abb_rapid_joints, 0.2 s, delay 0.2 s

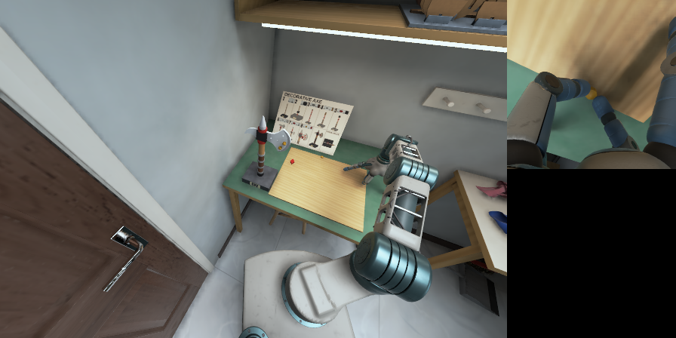R joints 75 -43 69 44 0 66 9, 556 -445 30, 0 0 -100, 76 -66 0, 11, tips 0 -15 157, 112 0 148, 0 15 157, -111 0 148. Torso joints 582. Base. Camera 17 163 770, 64 0 -77, 0 -100 0
MoveAbsJ [74.9,-42.8,69.4,44.1,0.1,66.5,8.7], vmax, fine, tool0;
g_MoveTo 11.0;
Set_thumb [0.0,-15.1,156.6];
Set_index [112.2,0.0,147.6];
Set_middle [0.0,14.9,156.6];
Set_ring [-111.1,0.0,147.7];
Set_torso [582.5];
Set_base [0.0,0.0,0.0];

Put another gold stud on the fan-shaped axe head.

MoveAbsJ [75.0,-43.1,68.6,44.5,0.1,66.9,8.9], vmax, fine, tool0;
g_MoveTo 0.0;
Set_thumb [0.0,-14.0,156.0];
Set_index [112.0,0.0,147.7];
Set_middle [0.0,12.5,155.1];
Set_ring [-111.1,0.0,147.6];
Set_base [0.2,0.0,0.0];
